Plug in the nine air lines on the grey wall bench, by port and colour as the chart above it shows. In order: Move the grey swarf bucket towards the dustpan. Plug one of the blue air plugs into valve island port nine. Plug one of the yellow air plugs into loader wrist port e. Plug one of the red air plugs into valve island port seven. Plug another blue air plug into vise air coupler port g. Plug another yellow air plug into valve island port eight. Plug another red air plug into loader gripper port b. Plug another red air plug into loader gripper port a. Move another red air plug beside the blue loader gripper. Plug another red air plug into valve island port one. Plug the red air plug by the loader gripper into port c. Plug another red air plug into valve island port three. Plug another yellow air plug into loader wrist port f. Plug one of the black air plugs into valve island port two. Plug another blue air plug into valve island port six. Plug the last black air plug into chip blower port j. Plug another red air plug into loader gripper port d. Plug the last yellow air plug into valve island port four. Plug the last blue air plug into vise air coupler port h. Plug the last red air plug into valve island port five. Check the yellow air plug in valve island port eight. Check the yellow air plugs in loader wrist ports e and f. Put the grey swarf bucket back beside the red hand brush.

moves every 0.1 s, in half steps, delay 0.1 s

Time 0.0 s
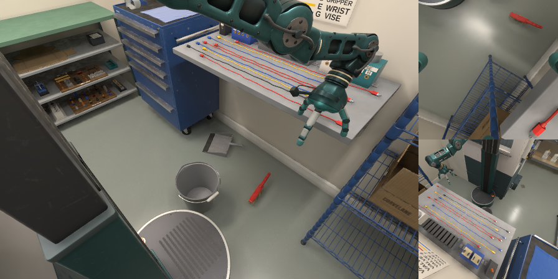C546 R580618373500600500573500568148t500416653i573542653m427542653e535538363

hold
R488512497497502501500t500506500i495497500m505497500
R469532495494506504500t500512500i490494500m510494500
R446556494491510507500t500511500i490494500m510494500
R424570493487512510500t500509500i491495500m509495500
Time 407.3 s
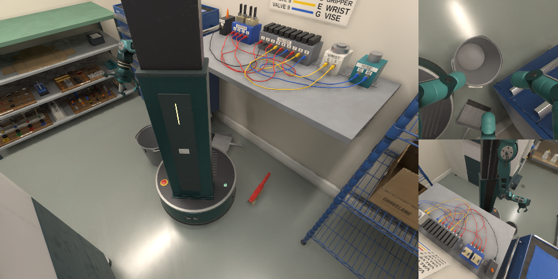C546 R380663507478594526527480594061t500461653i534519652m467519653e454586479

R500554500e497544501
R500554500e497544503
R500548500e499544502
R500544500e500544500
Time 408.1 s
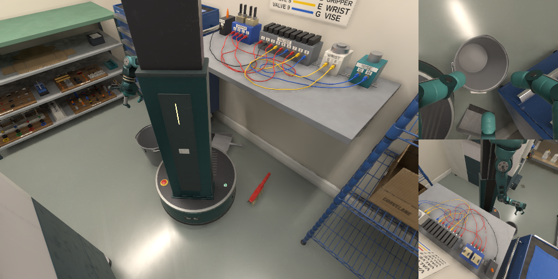C546 R380683507478594526527480594061t500461653i534519652m467519653e453604479

R500544500e500544500
R500542500e500544500
R500540500e500544500
R500542500e500544500
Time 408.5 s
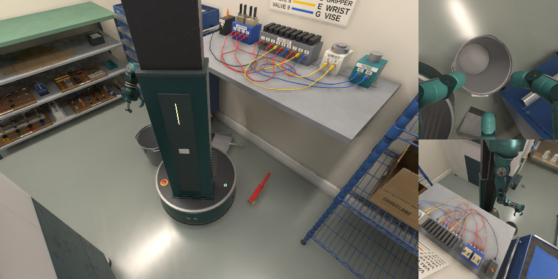C546 R380692507478594526527480594061t500461653i534519652m467519653e453613479

R500544500e500544500
R500544500e500544500
R500544500e500544500
R500544500e500544500
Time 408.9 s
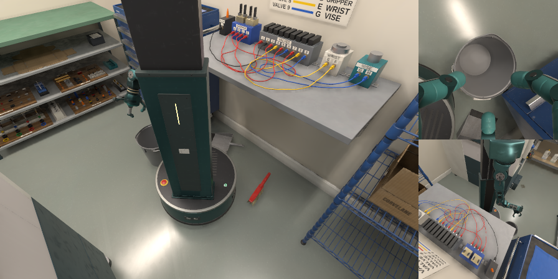C546 R380701507478594526527480594061t500461653i534519652m467519653e453622479

R500542500e500544500
R500542500e500544500
R502542501e500544500
R502540501e503544499
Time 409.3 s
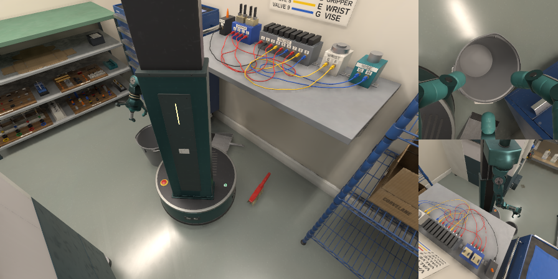C546 R380710507478594526527480594061t500461653i534519652m467519653e453631479

R500530500e503544497
R500518500e503530499
hold
hold
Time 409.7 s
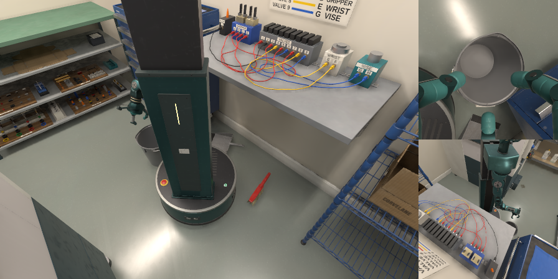C546 R380715507478594526527480594061t500461653i534519652m467519653e454640479

hold
hold
R500502500
R500508500e500506500
R500516500e500516500
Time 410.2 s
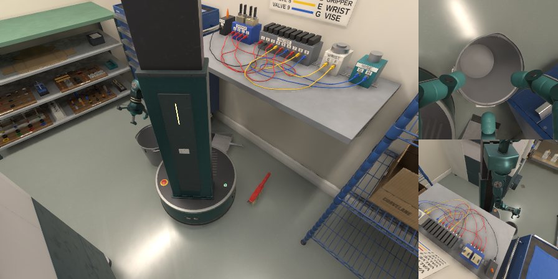C546 R380715507478594526527480594061t500461653i534519652m467519653e454640479

R500526500e500528500
R500536500e500538500
R500546500e500544500
R500554500e497544501
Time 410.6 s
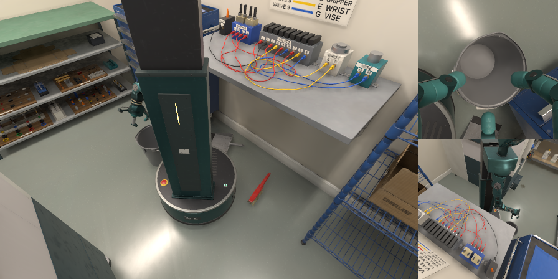C546 R380722507478594526527480594061t500461653i534519652m467519653e454647479

R500552500e497542501
R500548500e499542502
R500544500e500544500
R500544500e500544500
